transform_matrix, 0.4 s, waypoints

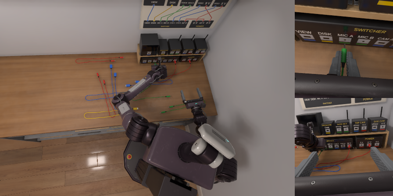R 490 1 189, 83 56 -9, 56 -83 0, 110. L 658 299 45, 61 35 -70, 50 -87 0, 10. Base. Camera -37 233 1149, 34 2 -94, 39 -91 12
right matrix: 0.073 0.560 0.825 0.490 0.050 -0.829 0.557 0.001 0.996 0.001 -0.088 0.189; gripper: 0.110
left matrix: 0.611 0.498 0.615 0.658 0.351 -0.867 0.353 0.299 0.709 0.000 -0.705 0.045; gripper: 0.010
base: 0.000 0.000 0.000

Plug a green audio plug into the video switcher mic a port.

right matrix: 0.072 0.560 0.826 0.490 0.051 -0.829 0.557 0.001 0.996 0.001 -0.088 0.189
left matrix: 0.611 0.498 0.615 0.667 0.351 -0.867 0.354 0.303 0.709 0.000 -0.705 0.043; gripper: 0.000
